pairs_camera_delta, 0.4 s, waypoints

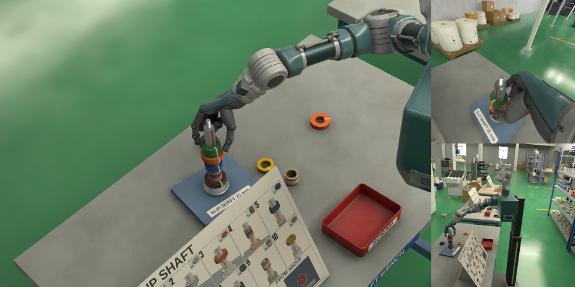R -8 -1 1677, -11 94 33, -92 -22 32, 36, tips 15 12 124, 15 82 125, 6 44 74, -10 40 66, -21 39 59. Base. Camera 1396, -8 -68 -73

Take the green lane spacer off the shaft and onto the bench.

position x=-1 y=+4 z=-2 rotation rx=-0.3 ry=+0.0 rz=+0.3 grip=-25 thumb thumb_x=+1 thumb_y=+12 thumb_z=-1 index index_x=+1 index_y=-11 index_z=+0 middle middle_x=+0 middle_y=-1 middle_z=-1 ring ring_x=+0 ring_y=+0 ring_z=-1 little little_x=+0 little_y=+0 little_z=-1 | base forward=+0 left=+0 turn_left=+0.0
